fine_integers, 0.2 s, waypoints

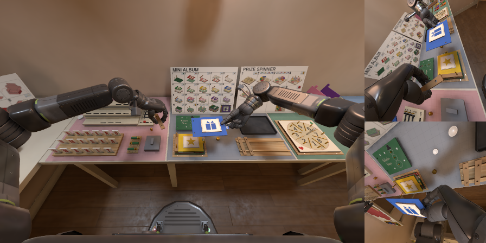R 453 -189 172, -50 86 -6, 0 -7 -100, 0, tips 15 41 125, 23 53 126, 7 53 125, -10 43 56, -22 41 51. L 474 110 170, 0 0 -100, -47 88 0, 13, tips 15 -32 124, 24 -60 125, 7 -61 125, -10 -41 60, -22 -40 55. Base. Head 0 47. Camera 84 -1 604, 66 0 -75, 0 -100 0
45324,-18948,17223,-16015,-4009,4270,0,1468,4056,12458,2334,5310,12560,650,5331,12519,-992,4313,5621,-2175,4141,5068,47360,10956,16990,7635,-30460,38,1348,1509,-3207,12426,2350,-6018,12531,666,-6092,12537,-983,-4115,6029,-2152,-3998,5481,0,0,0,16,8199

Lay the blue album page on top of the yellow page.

45283,-15498,14598,-16083,-3956,4359,0,1593,5567,11920,2166,4531,12206,541,4662,12132,-1008,4296,5601,-2125,4099,5152,49591,11004,15369,5544,-30894,32,0,1608,-4154,12174,2304,-5519,12379,634,-5617,12369,-983,-4218,5735,-2086,-4052,5348,0,16,-1,11,8194
